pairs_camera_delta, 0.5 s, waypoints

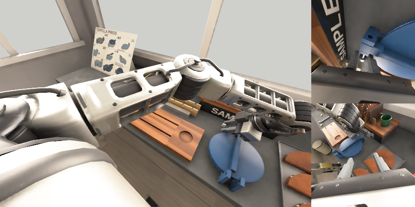R 432 152 197, -32 -5 95, 91 -28 29, 60. L 292 96 468, -26 31 92, -56 72 -40, 27. Base. Head 38 43. Camera 423, 0 -74 -68

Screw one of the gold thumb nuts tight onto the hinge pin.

R: position x=+79 y=-98 z=+0 rotation rx=+5.6 ry=+22.2 rz=+20.5 | L: position x=-21 y=-17 z=-13 rotation rx=-13.0 ry=+4.5 rz=-5.8 | base forward=+0 left=+0 turn_left=+0.0
